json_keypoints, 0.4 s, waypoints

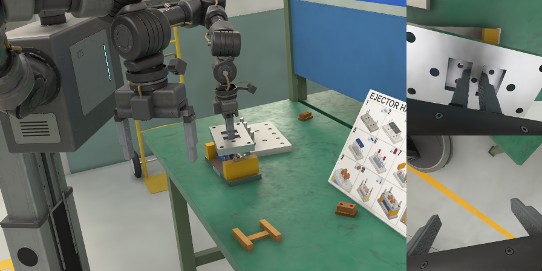R 412 -389 1221, 0 0 -100, 99 -13 0, 110. L 391 334 968, 0 -1 -100, 32 -95 1, 15. Base. Camera 703 -1190 1568, -24 90 -36, 97 21 -11
{"right": {"points": [411.7, -389.0, 1341.0, 347.2, -380.2, 1221.0, 476.1, -397.0, 1221.0]}, "left": {"points": [391.1, 334.6, 1088.4, 397.2, 317.3, 968.5, 385.8, 350.4, 968.3]}, "base": [0.0, 0.0, 0.000]}

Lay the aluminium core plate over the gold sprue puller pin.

{"right": {"points": [410.5, -389.9, 1341.2, 346.2, -381.1, 1221.2, 475.2, -397.9, 1221.3]}, "left": {"points": [373.3, 388.7, 1089.2, 380.5, 376.5, 969.2, 366.4, 400.5, 969.1]}, "base": [-0.1, 0.0, 0.000]}
